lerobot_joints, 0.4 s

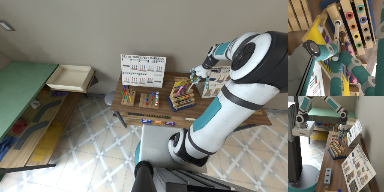R joints 19 17 108 3 54 -147, 537 -151 256, 4 3 -100, -59 80 0, 7, tips 0 -10 146, 95 -31 143, 6 9 146, -8 11 146, -89 -29 145. Torso joints 693. Base. Camera 10 193 844, 51 5 -86, 10 -99 0
{"j1.pos": 18.7, "j2.pos": 16.7, "j3.pos": 108.2, "j4.pos": 2.7, "j5.pos": 53.6, "j6.pos": -146.7, "grip.pos": 4, "thumb_x.pos": 0.0, "thumb_y.pos": -10.0, "thumb_z.pos": 145.9, "index_x.pos": 95.0, "index_y.pos": -31.2, "index_z.pos": 143.1, "middle_x.pos": 6.1, "middle_y.pos": 9.5, "middle_z.pos": 146.0, "ring_x.pos": -7.7, "ring_y.pos": 11.0, "ring_z.pos": 145.7, "little_x.pos": -88.9, "little_y.pos": -29.0, "little_z.pos": 145.4, "t1.pos": 693.2, "forward.pos": 0.0, "left.pos": 0.0, "turn_left.pos": 0.0}

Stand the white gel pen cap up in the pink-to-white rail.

{"j1.pos": 18.7, "j2.pos": 17.5, "j3.pos": 108.9, "j4.pos": 2.7, "j5.pos": 52.1, "j6.pos": -146.8, "grip.pos": 0, "thumb_x.pos": 0.0, "thumb_y.pos": -0.6, "thumb_z.pos": 140.2, "index_x.pos": 99.5, "index_y.pos": -32.4, "index_z.pos": 139.9, "middle_x.pos": -0.4, "middle_y.pos": 3.1, "middle_z.pos": 141.0, "ring_x.pos": -1.8, "ring_y.pos": 4.9, "ring_z.pos": 141.0, "little_x.pos": -88.7, "little_y.pos": -29.0, "little_z.pos": 145.5, "t1.pos": 693.2, "forward.pos": 0.0, "left.pos": 0.0, "turn_left.pos": 0.0}
